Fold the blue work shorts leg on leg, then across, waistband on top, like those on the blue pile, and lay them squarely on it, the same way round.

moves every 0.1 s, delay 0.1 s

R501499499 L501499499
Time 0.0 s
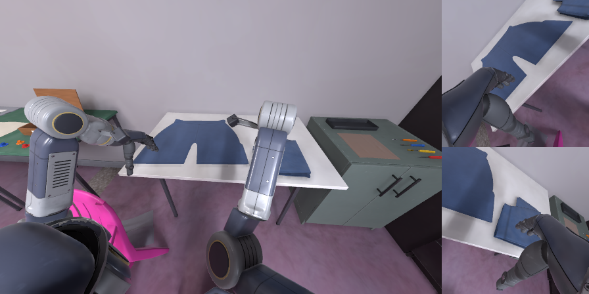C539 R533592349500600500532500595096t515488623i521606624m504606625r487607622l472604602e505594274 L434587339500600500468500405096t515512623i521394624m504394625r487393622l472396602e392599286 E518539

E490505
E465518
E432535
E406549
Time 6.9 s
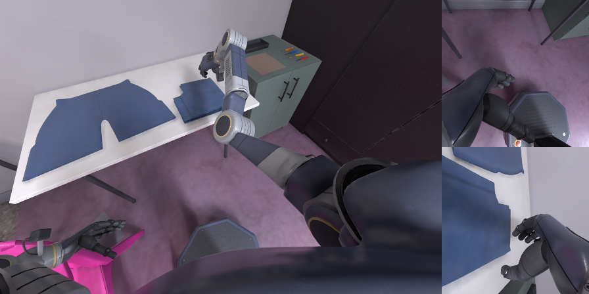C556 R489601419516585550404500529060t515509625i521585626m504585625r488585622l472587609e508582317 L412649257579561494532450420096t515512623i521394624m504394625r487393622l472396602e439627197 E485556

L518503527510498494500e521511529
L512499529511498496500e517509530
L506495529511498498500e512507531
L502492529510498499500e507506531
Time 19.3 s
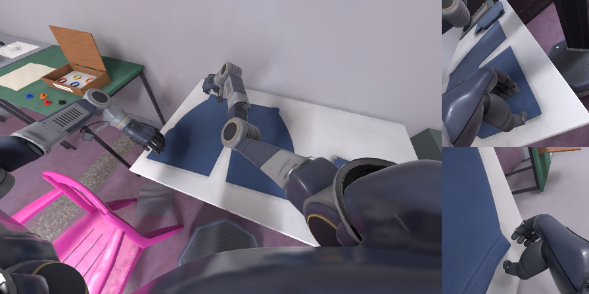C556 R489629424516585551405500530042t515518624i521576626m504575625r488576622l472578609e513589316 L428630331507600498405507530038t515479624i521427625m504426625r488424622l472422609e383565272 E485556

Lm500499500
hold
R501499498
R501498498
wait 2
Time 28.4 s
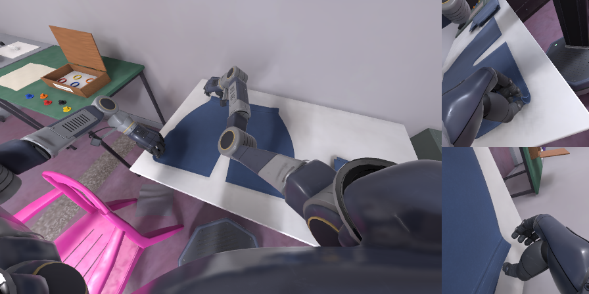C556 R491629419508586550405491531049t514515624i521579626m504579625r487579622l472582610e511595312 L430636330505600498405505531000t517456622i523443625m504446624r488449622l473447609e383567272 E485556

R501506499
R501506500
R501506499
R501506499
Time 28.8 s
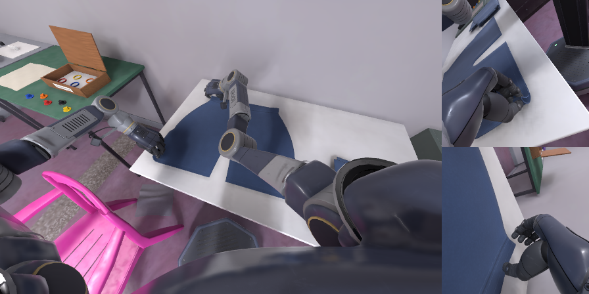C556 R491633418508586550405491531049t514515624i521579626m504579625r487579622l472582610e511596312 L430636330505600498405505531000t517456622i523443625m504446624r488449622l473447609e383567272 E485556

R500506499
R501506499
R501506499
R501506499
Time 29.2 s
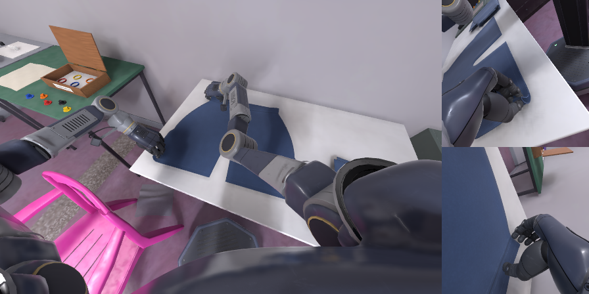C556 R491635418508586550405491531049t514515624i521579626m504579625r487579622l472582610e512597311 L430636330505600498405505531000t517456622i523443625m504446624r488449622l473447609e383567272 E485556

Rt501499500
Rt503499500
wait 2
Rt503500501i500499500r500497500l500498500
R502503499t503506500i500497500m500498500r500494500l500494500
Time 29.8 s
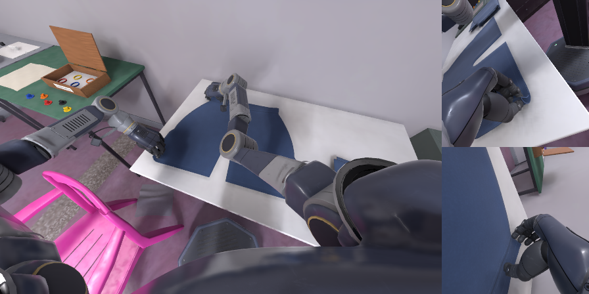C556 R491636419509586550405491531049t513515624i521579626m504579625r487579622l472582610e512597312 L430636330505600498405505531000t517456622i523443625m504446624r488449622l473447609e383567273 E485556

Rt503515498i500492499m500496499
R502503499t504524495i500487498m501493498r500496500l500495500
R502503498t504528493i499484497m501491498r500496500l500496500
R502502498500500502500m500492499r500495500l500495500
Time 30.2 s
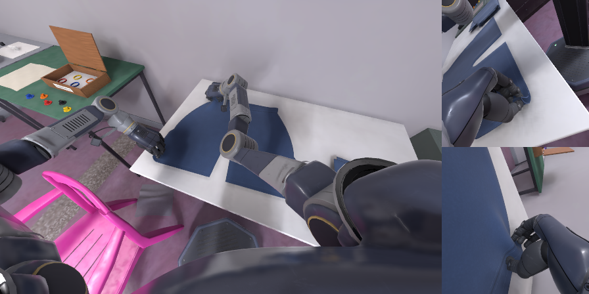C556 R492636419509586550405491531026t515531622i521569624m504574624r487573622l472575610e512597312 L430636330505600498405505531000t517456622i523443625m504446624r488449622l473447609e383567272 E485556

Rt502510498i500492499m500493500r500494500l500494500
R502501499t500500501i500496500r500493500l500493500
R502501498500499501500t500497502i500497500r500494500l500494500
R503501498501499502500t499495502m500498500r500495500l500495500
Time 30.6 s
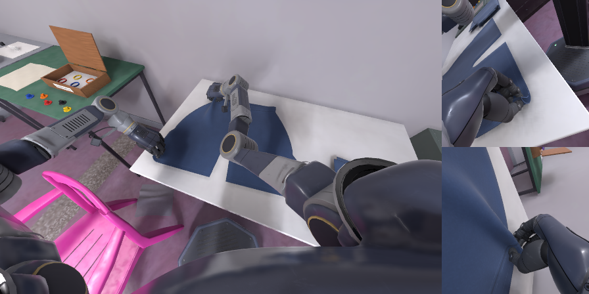C556 R492636418507586550405489531008t516542620i520563624m504566624r487566622l472568610e512598311 L430636330505600498405505531000t517456622i523443625m504446624r488449622l473447609e383567272 E485556

R503501499t500495502i501499500
R503501499500500501500i501498500r500498500l501498500
R503501499500500502500t500500501i500497500m500498501r500498500
Rt501504499i500495499m500497500l500499500
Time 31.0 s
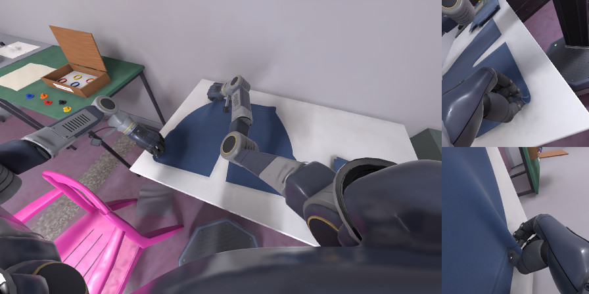C556 R493636418504586551406487530011t515538621i521563624m504565624r487562622l472564610e513599311 L430636330505600498405505531000t517456622i523443625m504446624r488449622l473447609e383567272 E485556

R503501498501500502500t501511497i499492498m500495499r500498500l500498500
R503501498501500502500t502514495i500490497m500494498r500498500
R503501499500500502500t502515494i500489497m500494498l500498500
Rt503516493i500487496m500494498r500498500l500498500
